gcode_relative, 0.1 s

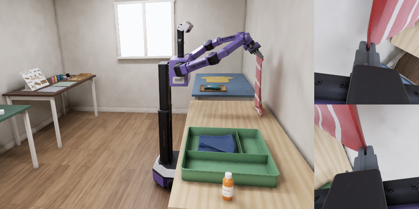R 738 -145 546, 66 0 -75, 75 0 66, 3. L 734 157 545, 66 0 -75, -75 0 -66, 4. Base. Camera 307 -2420 831, -19 93 -30, 98 19 -4

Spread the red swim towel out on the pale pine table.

T1 G91 G1 X-9.9 Y0.0 Z-6.9 A0.0 B1.5 C0.0 S0.0
T2 G91 G1 X-9.7 Y0.0 Z-7.1 A0.0 B1.6 C0.0 S0.0
